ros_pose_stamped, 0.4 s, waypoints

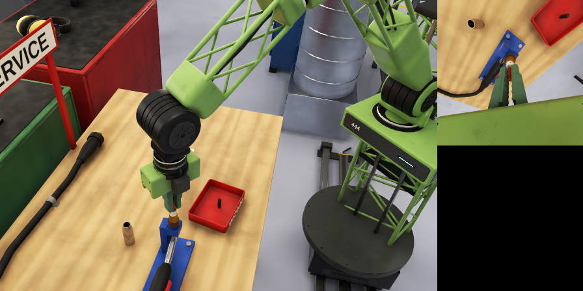R 943 31 169, 0 0 -100, -100 -6 0, 8. Camera 1187 523 841, -44 -61 -66, -83 56 4
pose: {position: {x: 0.9430, y: 0.0307, z: 0.1694}, orientation: {x: 0.728, y: -0.685, z: 0.002, w: 0.001}}
gripper: {position: 0.0081}

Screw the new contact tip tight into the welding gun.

pose: {position: {x: 0.9427, y: 0.0306, z: 0.1676}, orientation: {x: 0.468, y: -0.884, z: 0.002, w: 0.001}}
gripper: {position: 0.0003}
